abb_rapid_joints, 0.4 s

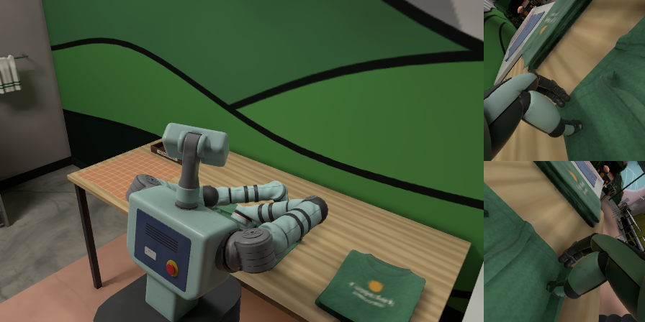R joints 97 27 -99 110 -138 131 -33, 363 -89 15, 1 -3 -100, 1 -100 3, 34, tips 13 16 104, 18 63 105, 4 63 105. L joints 72 10 -43 53 99 -80 -27, 564 -84 16, 0 -3 -100, -1 100 -3, 34, tips 13 -16 104, 18 -63 105, 3 -62 105. Torso joints 200. Base. Camera -588 -712 1020, 70 55 -45, 63 -78 3
T_ROB_R: MoveAbsJ [96.9,26.7,-98.6,110.2,-138.3,130.5,-32.8], vmax, fine, tool0;
T_ROB_R: g_MoveTo 33.8;
T_ROB_R: Set_thumb [12.6,16.3,104.1];
T_ROB_R: Set_index [17.6,62.8,105.4];
T_ROB_R: Set_middle [3.6,62.7,104.9];
T_ROB_L: MoveAbsJ [72.5,10.5,-42.8,53.5,99.3,-80.0,-26.5], vmax, fine, tool0;
T_ROB_L: g_MoveTo 33.7;
T_ROB_L: Set_thumb [12.6,-16.1,104.4];
T_ROB_L: Set_index [17.7,-62.6,105.1];
T_ROB_L: Set_middle [3.5,-62.2,105.2];
Set_torso [199.9];
Set_base [0.0,0.0,0.0];

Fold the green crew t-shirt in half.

T_ROB_R: MoveAbsJ [96.6,26.6,-98.8,109.9,-138.5,130.2,-32.9], vmax, fine, tool0;
T_ROB_R: g_MoveTo 28.7;
T_ROB_R: Set_thumb [12.9,19.5,105.1];
T_ROB_R: Set_index [17.7,58.8,105.4];
T_ROB_R: Set_middle [3.6,59.7,105.9];
T_ROB_L: MoveAbsJ [72.6,10.0,-42.7,52.2,99.3,-79.8,-27.4], vmax, fine, tool0;
T_ROB_L: g_MoveTo 28.3;
T_ROB_L: Set_thumb [12.6,-20.0,104.4];
T_ROB_L: Set_index [17.6,-59.6,105.0];
T_ROB_L: Set_middle [3.5,-59.2,105.0];
